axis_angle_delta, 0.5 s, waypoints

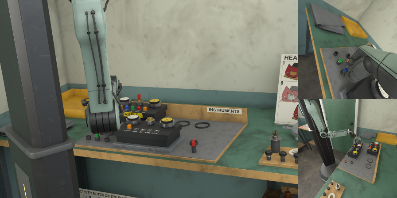R 285 456 51, 0 0 -100, 31 95 0, 0, tips 19 43 148, 21 72 150, 8 52 85, -13 49 75. Base. Camera -476 -1279 747, 47 83 -29, 85 -51 -9

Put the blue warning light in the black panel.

position: 1.9 -3.2 6.3; rotation: -0.13 0.31 -0.94 1.1; thumb: 0.1 1.2 -0.3; index: 0.1 -1.0 -0.3; middle: 0.0 0.0 -0.8; ring: 0.0 0.1 -0.6
base: 0.0 0.0 0.0
